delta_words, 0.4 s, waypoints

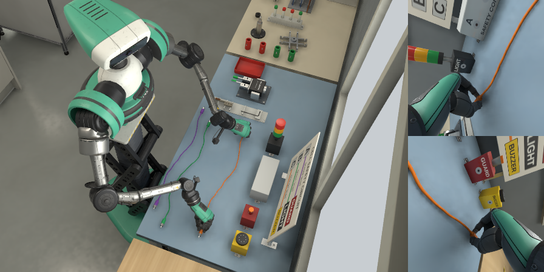R 20 1659 667, -18 86 -48, 93 -1 -36, 0, tips 15 37 124, 16 59 126, 7 44 65, -9 41 57, -21 40 52. L 225 1660 1161, 22 85 48, -91 1 41, 0, tips 14 -37 124, 16 -59 126, 7 -44 66, -10 -41 58, -22 -40 53. Base. Camera 1681, 1 82 57, 100 -2 0

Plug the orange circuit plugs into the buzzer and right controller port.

R right 15 up 50 near 5 ccw 16 open 1t503518493i504480492m500501498r499502498l500500499 L left 10 up 50 near 40 cw 11t503485495i503517494m500499496r499499498l500498498 B500500500
